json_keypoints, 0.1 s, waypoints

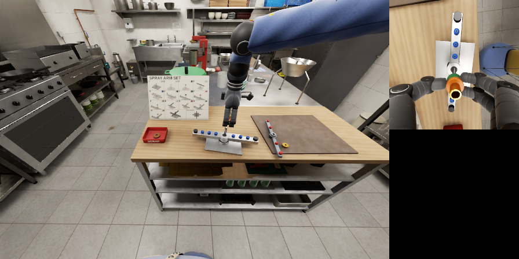R 684 -98 1009, 0 0 -100, -100 7 0, 24, tips 0 -25 158, 15 21 160, -15 22 160. Base. Camera 140 6 1409, 75 9 -65, 12 -99 0
{"arm": {"points": [684.4, -97.8, 1128.6, 706.0, -99.4, 1008.5, 661.9, -96.1, 1008.7], "thumb": [0.0, -25.1, 157.7], "index": [15.2, 21.1, 160.2], "middle": [-15.2, 22.1, 160.0]}, "base": [0.0, 0.0, 0.000]}

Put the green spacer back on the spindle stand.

{"arm": {"points": [685.1, -97.7, 1121.8, 699.5, -98.0, 1001.8, 669.7, -95.7, 1001.9], "thumb": [0.0, -19.2, 155.8], "index": [15.2, 15.1, 157.6], "middle": [-15.2, 15.9, 157.4]}, "base": [0.0, 0.6, 0.000]}
